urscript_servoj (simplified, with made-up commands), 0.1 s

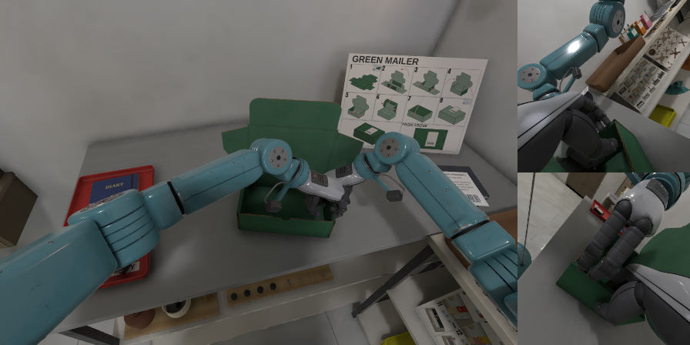R joints 44 27 -34 74 69 -78 -60, 516 -191 863, 0 -5 -100, 20 98 -5, 5, tips 16 43 122, 21 62 124, 4 64 123. L joints 61 -2 -70 62 83 -52 -47, 453 -161 909, 0 -20 -98, 4 98 -20, 25, tips 15 -26 124, 21 -67 125, 4 -65 123. Torso joints 355. Base. Head 0 48. Camera 128 1 1410, 67 0 -74, 0 -100 0
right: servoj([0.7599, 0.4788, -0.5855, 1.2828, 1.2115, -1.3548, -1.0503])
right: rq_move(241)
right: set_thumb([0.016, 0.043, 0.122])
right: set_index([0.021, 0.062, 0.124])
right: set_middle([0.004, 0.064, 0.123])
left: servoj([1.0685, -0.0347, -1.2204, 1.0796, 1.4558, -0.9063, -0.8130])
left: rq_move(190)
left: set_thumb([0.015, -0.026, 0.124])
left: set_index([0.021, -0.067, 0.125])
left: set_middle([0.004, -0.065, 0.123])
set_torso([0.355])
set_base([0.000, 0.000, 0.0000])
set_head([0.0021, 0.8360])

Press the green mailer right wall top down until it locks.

right: servoj([0.7622, 0.4744, -0.5894, 1.2752, 1.2085, -1.3551, -1.0488])
right: rq_move(237)
right: set_thumb([0.016, 0.043, 0.121])
right: set_index([0.021, 0.063, 0.124])
right: set_middle([0.004, 0.065, 0.123])
left: servoj([1.0627, -0.0507, -1.2303, 1.0304, 1.4548, -0.9139, -0.8331])
left: rq_move(177)
left: set_index([0.021, -0.068, 0.126])
left: set_middle([0.003, -0.074, 0.130])
